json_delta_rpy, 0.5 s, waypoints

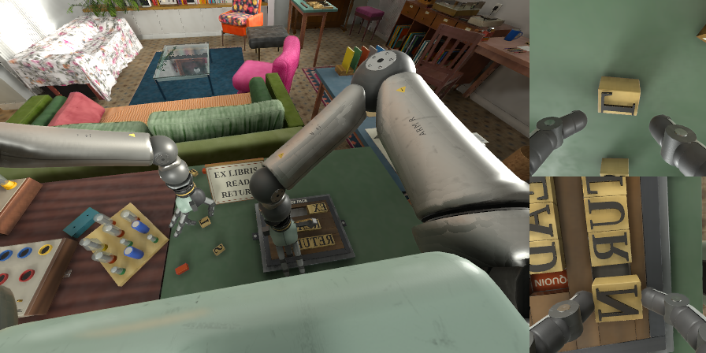R 274 -111 79, -14 -21 -97, -99 2 14, 33, tips 0 -26 145, 23 92 137, 0 24 147, -23 92 137. L 419 183 56, -20 -6 -98, 40 -91 -3, 48, tips 0 34 145, 23 -102 129, 0 -31 147, -23 -98 134. Base. Head -9 54. Camera 127 -10 683, 57 -9 -81, -15 -99 0

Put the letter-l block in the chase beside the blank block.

{"right": {"position": {"x": -0.4, "y": -2.0, "z": -10.9}, "rotation": {"roll": 0.0, "pitch": 0.1, "yaw": 0.5}, "grip": 0.14, "thumb": {"thumb_x": 0.0, "thumb_y": 3.1, "thumb_z": -0.7}, "index": {"index_x": 0.0, "index_y": -0.3, "index_z": 0.2}, "middle": {"middle_x": 0.0, "middle_y": -6.4, "middle_z": -1.7}, "ring": {"ring_x": 0.0, "ring_y": -0.3, "ring_z": 0.2}}, "left": {"position": {"x": -0.3, "y": 0.7, "z": -6.8}, "grip": 0.35, "thumb": {"thumb_x": 0.0, "thumb_y": -3.0, "thumb_z": 0.0}, "index": {"index_x": 0.0, "index_y": 0.1, "index_z": 0.1}, "middle": {"middle_x": 0.0, "middle_y": 2.0, "middle_z": 0.0}, "ring": {"ring_x": 0.0, "ring_y": -4.3, "ring_z": -4.0}}, "base": {"forward": -0.1, "left": -0.1, "turn_left": 0.0}}
